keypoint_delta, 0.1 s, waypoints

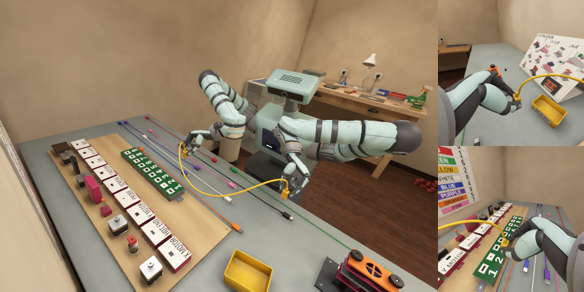R -73 400 607, -47 71 -53, -74 0 67, 4, tips 13 27 104, 13 50 105, 5 37 53. L 235 371 410, -48 71 -52, -74 0 67, 4, tips 12 -27 104, 13 -50 105, 5 -38 53. Base. Camera 565, 6 51 86, 99 -12 0

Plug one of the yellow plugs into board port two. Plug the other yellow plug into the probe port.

R498499501497501504503501498t501515495i502486495m500500501 L498499501503500498497500504t502485495i503514495m500501501 B540457499
